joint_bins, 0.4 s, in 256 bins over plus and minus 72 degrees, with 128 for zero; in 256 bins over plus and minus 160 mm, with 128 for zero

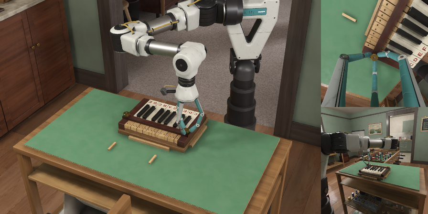R joints 78 68 -74 123 87 -96 -92, 493 -327 86, 0 0 -100, -83 56 0, 20, tips 0 -16 199, 13 8 199, -14 9 199. Torso joints 342. Base. Camera 1845 -456 1072, -84 2 -54, 4 100 -3

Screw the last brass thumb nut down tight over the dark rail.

128 128 128 128 129 127 209 6 128 130 127 125 126 126 131 126 126 127 128 128 128
